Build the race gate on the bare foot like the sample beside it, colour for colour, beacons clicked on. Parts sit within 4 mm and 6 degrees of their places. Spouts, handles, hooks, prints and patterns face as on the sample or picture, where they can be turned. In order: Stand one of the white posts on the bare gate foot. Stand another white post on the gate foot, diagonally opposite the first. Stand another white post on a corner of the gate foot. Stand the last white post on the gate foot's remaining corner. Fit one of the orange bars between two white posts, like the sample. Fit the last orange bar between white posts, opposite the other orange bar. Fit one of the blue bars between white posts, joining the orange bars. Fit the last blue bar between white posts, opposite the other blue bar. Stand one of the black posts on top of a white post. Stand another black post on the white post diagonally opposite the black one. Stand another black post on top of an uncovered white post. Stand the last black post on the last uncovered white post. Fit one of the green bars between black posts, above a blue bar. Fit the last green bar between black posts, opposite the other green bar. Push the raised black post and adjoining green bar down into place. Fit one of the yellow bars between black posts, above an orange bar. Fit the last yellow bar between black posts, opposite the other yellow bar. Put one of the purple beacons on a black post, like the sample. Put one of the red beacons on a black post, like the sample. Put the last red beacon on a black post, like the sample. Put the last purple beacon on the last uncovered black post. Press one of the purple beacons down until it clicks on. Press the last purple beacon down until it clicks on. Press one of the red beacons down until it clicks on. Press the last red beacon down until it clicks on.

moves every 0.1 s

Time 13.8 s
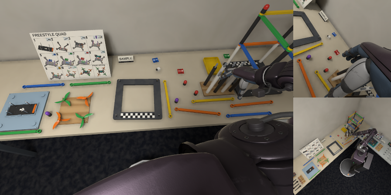C560 R578613327500600500462500592081t513490603i518589604m503590605r489590602l476588586e605522262 E477560

R498500500
hold
R495500501499503503500
R490499502498507508500
R483498503497511514500
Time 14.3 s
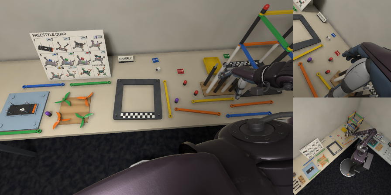C560 R576613327495600499466499594081t513490603i518589604m503590605r489590602l476588586e605522263 E477560

R477497504496516520500
R472496507494520526500
R468493510492524532500
R465489513490528537500e504516504
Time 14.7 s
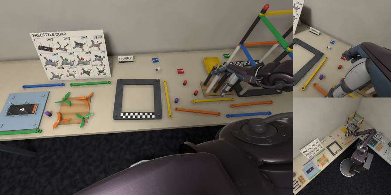C560 R566611330462592497491500600081t513490603i518589604m503590605r489590602l476588586e606526264 E477560

R462484517487532542500e506521502
R462480520484534547500e504522506
R465477523481535550500e503520510
R468475527478537554500e502520511
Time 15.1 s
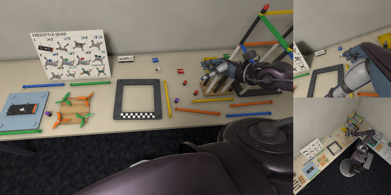C560 R549601339412546514531533589081t513490603i518589604m503590605r489590602l476588586e608534266 E477560

R471474531474538558500e501523513
R477475532471537560500
R483478533467537562500
R487483532464536563500
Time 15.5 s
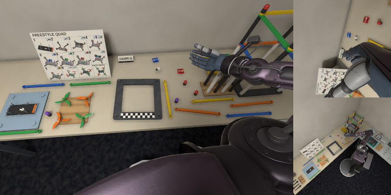C560 R542590351413490549522580555081t513490603i518589604m503590605r489590602l476588586e608542271 E477560

R489490529462535563500e496518520
R490497526460535563500e495516521
R490504521458533560500e492513520
R489510515457532558500e491509521
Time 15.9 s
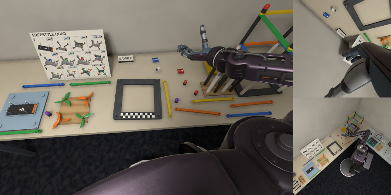C560 R540588364474479594450586506081t513490603i518589604m503590605r489590602l476588586e605547280 E477560

R489513510456533556500e491507520
R492515505456535553500e491504518
R493515501457537550500
R493515496458537545500
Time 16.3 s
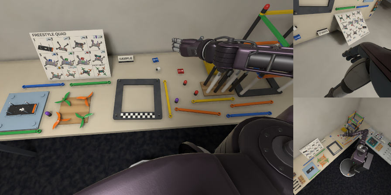C560 R539595366515526595408540503081t513490603i518589604m503590605r489590602l476588586e602550287 E477560

R490512491460536541500
R489508488463536538500
R489503488466536534500e495496510
R490498488468534530500e496495509
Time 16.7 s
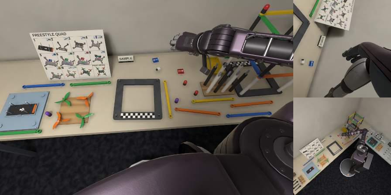C560 R536601362525579556409500541081t513490603i518589604m503590605r489590602l476588586e600550292 E477560

R490495488472531526500
R490493488475528522500
R490492489478524518500
R491492490482520514500
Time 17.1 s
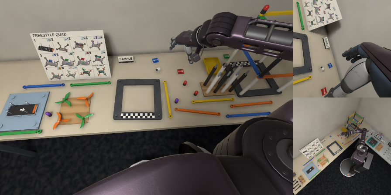C560 R531599355509599514436495577081t513490603i518589604m503590605r489590602l476588586e598549295 E477560

R492494491486516511500
R494495493490511508500
R496497495494507505500
R498498498497503502500
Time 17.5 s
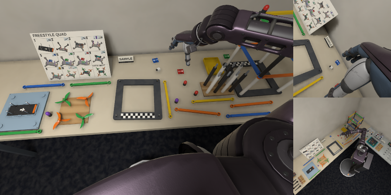C560 R529598353500600500448500585081t513490603i518589604m503590605r489590602l476588586e598549296 E477560

hold
hold
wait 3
R498500498
hold
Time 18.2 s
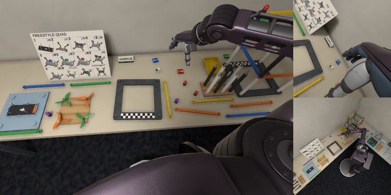C560 R529598353500600500448500585081t513490603i518589604m503590605r489590602l476588586e598549296 E477560

hold
hold
B501500497
B505498486
R499499500 B512494469
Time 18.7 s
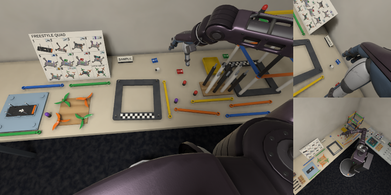C560 R529598352500600500448500585081t513490603i518589604m503590605r489590602l476588586e598549296 E477560

B519491453
B523488440
B525487434
B526487433
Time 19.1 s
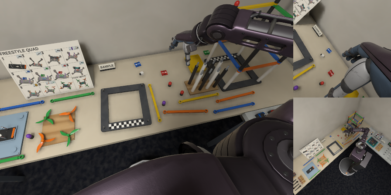C560 R530598353500600500448500585081t513490603i518589604m503590605r489590602l476588586e598549295 E477560

B524488438
B519490449
B513494465
B506497483
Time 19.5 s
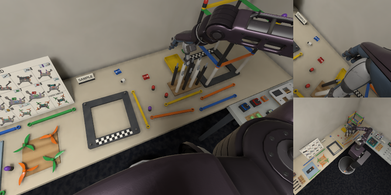C561 R529598352500600500448500585081t513490603i518589604m503590605r489590602l476588586e597548295 E477560

hold
hold
hold
hold
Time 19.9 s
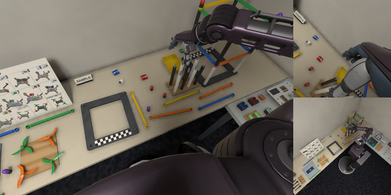C560 R529597353500600500448500585081t513490603i518589604m503590605r489590602l476588586e598549296 E477560

hold
R499501500
R499503499e500504499
R498507499e500509499
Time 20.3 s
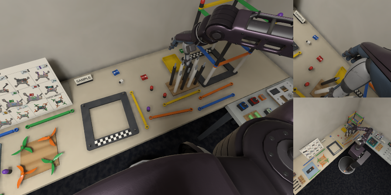C560 R529598353500600500448500585081t513490603i518589604m503590605r489590602l476588586e598549296 E477560

R499513499e500514499
R499519499e500518499
R499523500e501521499
R499526499e500522500
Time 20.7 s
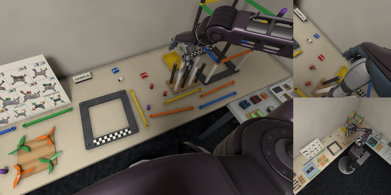C560 R529598353500600500448500585081t513490603i518589604m503590605r489590602l476588586e598549296 E477560

R499524499e500521500
R499521499e500520499
R499519500e500520499
R499519500e500520499
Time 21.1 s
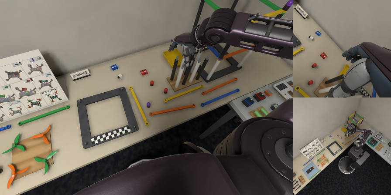C560 R529599353500600500448500585081t513490603i518589604m503590605r489590602l476588586e598549296 E477560

R499518499e500519499
R499517499e501518499
R499518499e500518499
R499517500e500518500
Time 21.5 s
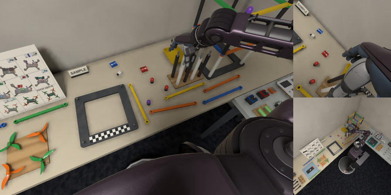C560 R529600352500600500448500585081t513490603i518589604m503590605r489590602l476588586e598549296 E477560

R499518499e500518500
R499518499e500518499
R499517499e501518499
R499518500e500518500
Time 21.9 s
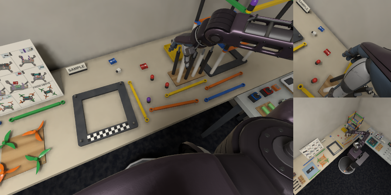C560 R529600352500600500448500585081t513490603i518589604m503590605r489590602l476588586e598549296 E477560

R499517500e500518500
R499518499e500518500
R499517499e501518499
R499518499e500519499
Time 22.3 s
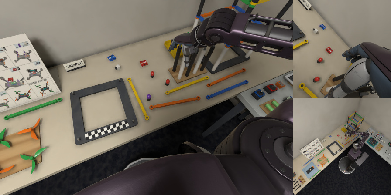C560 R529600353500600500448500585081t513490603i518589604m503590605r489590602l476588586e598549296 E477560

R499519499e500520499
R499519499e500519499
R499518500e500518500
R499517500e500517500
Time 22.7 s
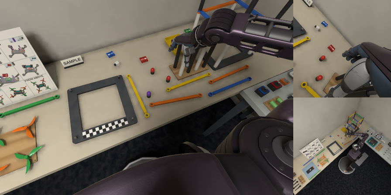C560 R529600352500600500448500585081t513490603i518589604m503590605r489590602l476588586e598550296 E477560

R499516500e500517500
R499516499e501517499
R499517499e501518499
R499518499e501518499
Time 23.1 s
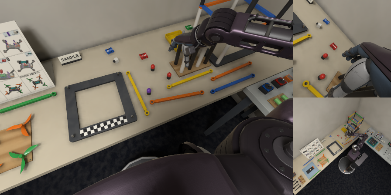C560 R529599353500600500448500585081t513490603i518589604m503590605r489590602l476588586e598549296 E477560

R499518499e500518499
R499517500e500518499
R499515500e501517499
R499511500e501516499
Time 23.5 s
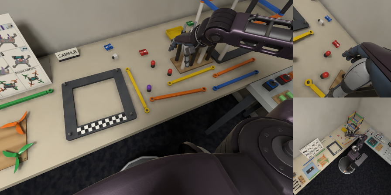C560 R529599353500600500448500585081t513490603i518589604m503590605r489590602l476588586e598550296 E477560

hold
hold
R499499499
hold
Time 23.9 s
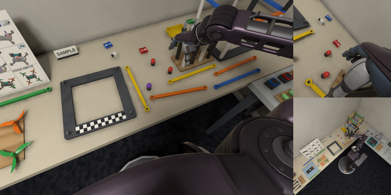C560 R529598353500600500448500585081t513490603i518589604m503590605r489590602l476588586e598549296 E477560

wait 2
Rr500495501l500499500
Ri501500500m501500500r500472498l501485506
Ri502500500m502500500r501448478l504459500
Rr502452460l506447479
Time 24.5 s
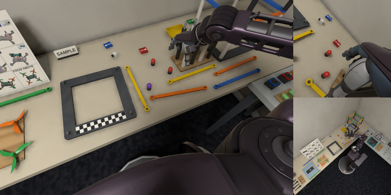C560 R529598353500600500448500585081t513490603i519589604m504590605r490562600l478572591e598549296 E477560

Rr501472457l504461462
Rr500492475l502484466
Rr501499489
Rl500500494
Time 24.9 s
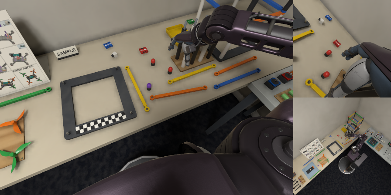C560 R529598353500600500448500585081t513489603i520589604m505590605r491533559l482533554e598549296 E477560

R499495499t500510501i500487501m500489500r501500497l500500496
R499485499t500512501i500485501m500488500
R500472500t500512501i500487500m500488500r500500499
R502459502t500512500i500489500m500488500
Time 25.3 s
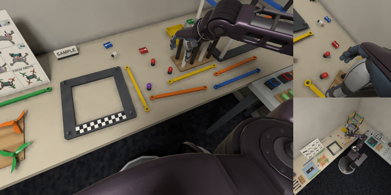C560 R529593353500600500448500585064t513500604i520575605m505578605r492533556l482533550e598548296 E477560

R505454505500499500500t500512500i500488500m500488500
R510456508t500513500m500488500
R514468512500499500500t500505500i500495500m500495500
R520483517500498500500t500503500i500498500m500495500
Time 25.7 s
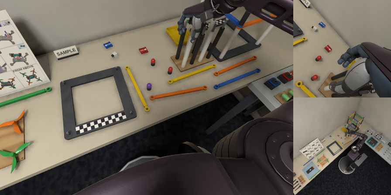C560 R533576356499600500447500585039t513513605i520564605m505565605r492533555l482533550e598546296 E477560

R526496523t500503500i500499500
R534505529500497499500t500510499i500494499m500494499r500500499
R539509533500497499500t500502500i500499500m500499500r500501500
R543510536501496500500
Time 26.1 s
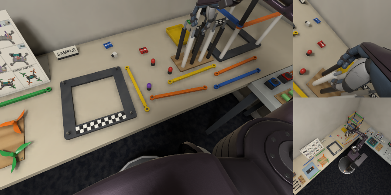C560 R546577366500600499444500583029t513519604i520560605m505561605r492534555l482533550e598546295 E477560

R542509536501496500500t500497500r500500501
R541509534501497499500
R535508530500497499500
R527506523
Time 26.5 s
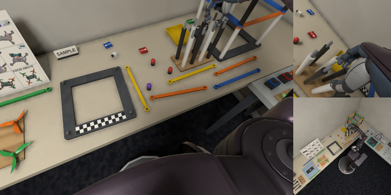C560 R562581380499600499440500580033t513516604i520562605m505562605r492534556l482533550e595547300 E477560

R518503515501498499500
R508501506
hold
R499499499
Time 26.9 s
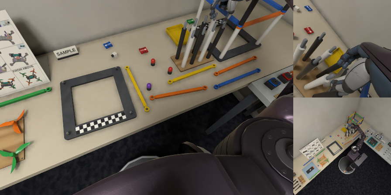C560 R567582384500600500438500579033t513516604i520562605m505562605r492534556l482533550e593548302 E477560

hold
R499500500
R499507500
R500515500500501500500
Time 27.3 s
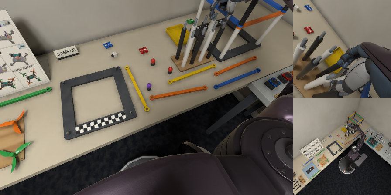C560 R567583384500600500438500579033t513516604i520562605m505562605r492534556l482533550e593548302 E477560

R500521500
R499524499
R499524499
R499522499
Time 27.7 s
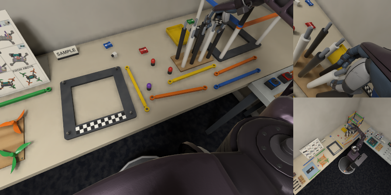C560 R567593384500600500439500579033t513516604i520562605m505563605r492534556l482533550e593550302 E477560

R499519499
R499517499
R499516499
R499513499
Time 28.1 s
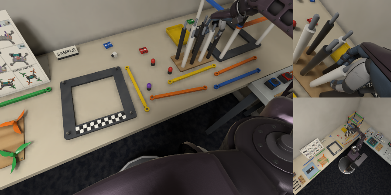C560 R567600384500600500439500579033t513516604i520562605m505563605r492534556l482533550e593552302 E477560

R499508499
hold
hold
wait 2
Rt500505500i500495500m500495500
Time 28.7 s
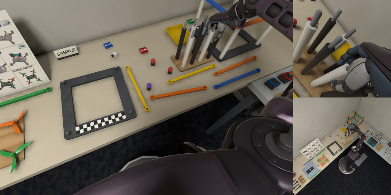C560 R567601384500600500439500579033t513516604i520562605m505562605r492534556l482533550e593552302 E477560

hold
Rt500505500i500495500m500495500
Rt500504500i500495500m500495500
Rt500503500i500495500m500495500
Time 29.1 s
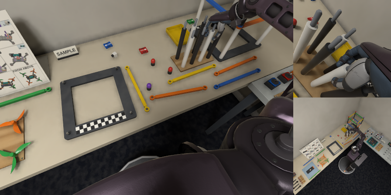C560 R567601384500600500439500579021t513522604i520555606m505556605r492534556l482533550e593552302 E477560

Rt500503500i500495500m500495500
Rt500504500i500494500m500495500
Ri500494500m500495500
Rt500499500i500496500m500499500
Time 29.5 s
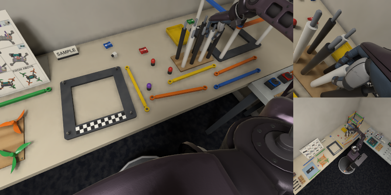C560 R567601384500600500439500579015t513523605i520550606m505551606r492534556l482533550e593552302 E477560

Rt500505499i500498499m500498499r500500499
Rt501512497i499496498m500496498r500500497l501501498
Rt502517495i499495497m500494497
R499498500i499494497
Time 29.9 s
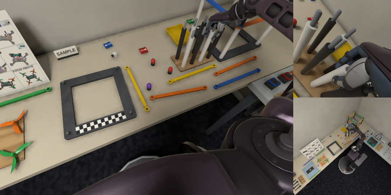C560 R567601384500600500439500579013t513525604i520550605m505551605r492534553l482534548e593552302 E477560

R499491499t501516495i499492497m499492496r500500498l500500498
R499483499t501515496r500500498
R499473499r500500498l500500498
R499466499m500492497r500500498l500500498
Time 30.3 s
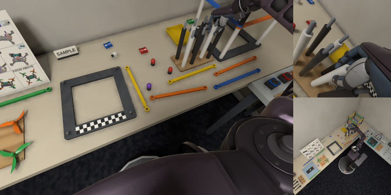C560 R567595384500600500439500579012t513525604i521549605m504551605r492534552l482533547e593551301 E477560

R498456499
R497448499t501515495r500500498l500501498
R495442499
R494440498r500501498l500501498
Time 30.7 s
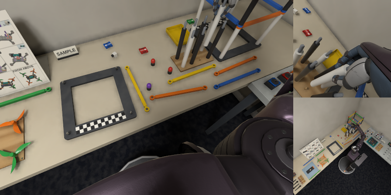C560 R566573384500600500439500579012t513526604i521549605m505551605r492534549l482534544e592547303 E477560

R493443498e489482511
R491449498500499500500e489476511
R488451497e491467505
R483449496500499500500r499501499e489459503
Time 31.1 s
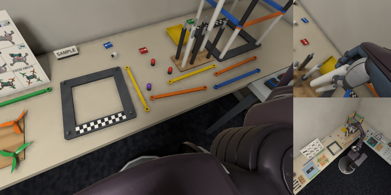C560 R562554383500600500438500579012t513526604i521549605m505551605r492535548l482535543e588538307 E477560

R478447494500499500500e487455501
R471450492e485457501
R462459491500499500500e485466500
R453476489500498500500e488479501
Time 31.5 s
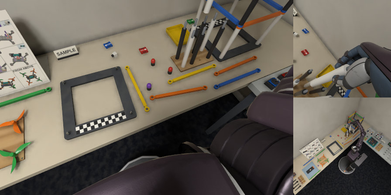C560 R550536381500600500437500578012t513526604i521549605m505551605r491535547l482535543e583522307 E477560

R447493488500498500500
R443507488500498500500
R442515488500498500500
R443518487500497500500
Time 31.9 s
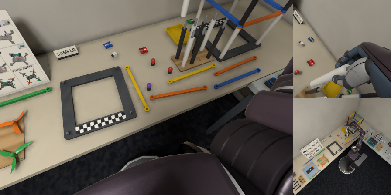C560 R528539377500600500435501576012t513526604i521549605m505551605r491535547l482535543e579519309 E477560

R442519486500497501500e488496508
R442519486500497501500e484494509
R442519486500497501500e480493511
R443520486500497500500e477496513
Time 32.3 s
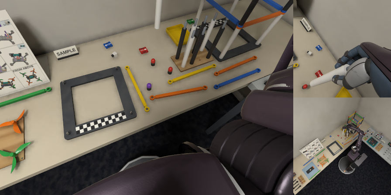C560 R506546372500600500432500573012t513526604i521549605m505551606r491535547l482535543e573517313 E477560

R443520486500497500500e474495513
R443520486e470495513
R444520486500498501500e467495513
R444520485501497500500e465497513
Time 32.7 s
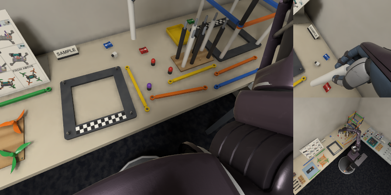C560 R487553368500600499430501572012t513526604i521549605m505551605r491535547l482535543e561515318 E477560

R444520485501497500500e461497512
R443520485500497500500e458498511
R444521486500497501500e456500509
R444520486500497501500
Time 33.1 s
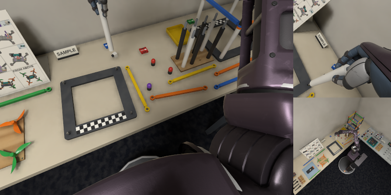C560 R462563362500600499427501568012t513526604i521549605m505551606r491535547l482535543e544514323 E477560

R444520486501497501500
R443520485500497500500
R443520485500497500500e448510501
R444520486500498500500e447511497
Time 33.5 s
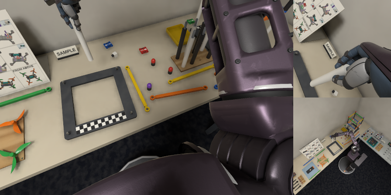C560 R440571357501600499424501565012t513526604i521549605m505551606r491535547l482535543e524518325 E477560

R444520486501497501500e447514494
R444521486501497501500
R444521486501497500500
R446519487501498500500
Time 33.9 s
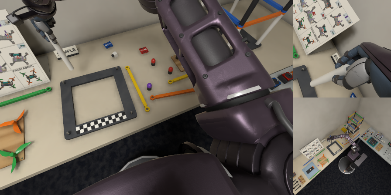C560 R418580352501600499422501562012t513526604i521549605m505551606r491535547l482535543e503525322 E477560

R450517488501498501500e452536484
R460514490501498501500e462534484
R474510494e472527487
R488505497e485512492
